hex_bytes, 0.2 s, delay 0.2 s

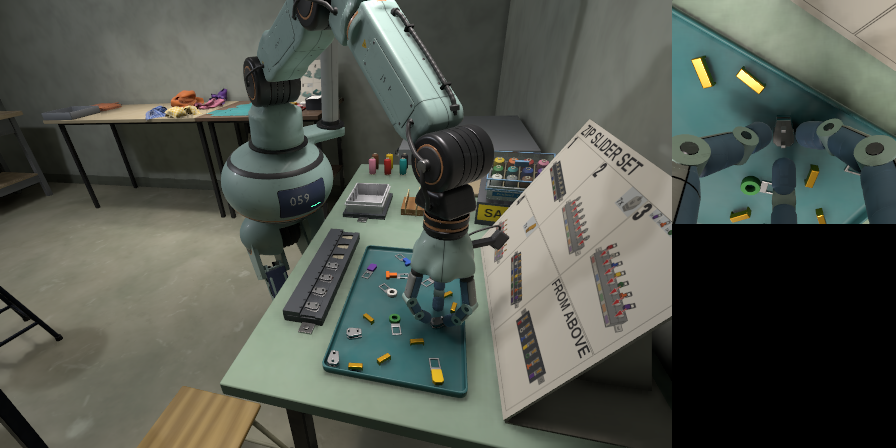R 130 400 421, -1 100 0, -27 0 -96, 22, tips 0 -19 147, 16 9 147, -17 10 146. Base. Camera 433, -4 48 88, 100 8 0

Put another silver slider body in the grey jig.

800801840800800800EA580083F8007B97E18008357E6801800800800
